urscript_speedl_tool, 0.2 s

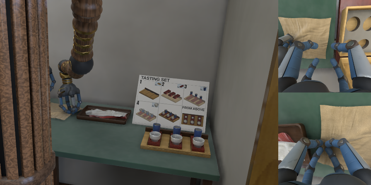R -383 602 1537, 13 99 -2, -54 9 84, 16, tips 0 -21 178, 16 -1 175, 1 15 175, -20 0 178. L -581 491 1582, 0 100 0, -84 0 -54, 67, tips 0 43 179, 43 0 179, 0 -43 179, -44 0 179. Base. Camera 617, 2 28 96, 100 -6 0

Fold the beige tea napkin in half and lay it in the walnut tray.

speedl(in_tool([0.000, 0.000, 0.000, 0.00, 0.00, 0.00]), a=5) # right
rq_move(224) # right
set_thumb([0.000, 0.000, 0.000]) # right
set_index([0.000, 0.000, 0.000]) # right
set_middle([0.000, 0.005, 0.002]) # right
set_ring([0.000, 0.000, 0.000]) # right
speedl(in_tool([-0.001, -0.001, 0.005, -0.01, -0.04, 0.00]), a=5) # left
rq_move(167) # left
set_thumb([0.000, 0.000, 0.000]) # left
set_index([0.000, 0.000, 0.000]) # left
set_middle([0.000, 0.000, 0.000]) # left
set_ring([0.000, 0.000, 0.000]) # left
set_base([0.000, 0.000, 0.00])
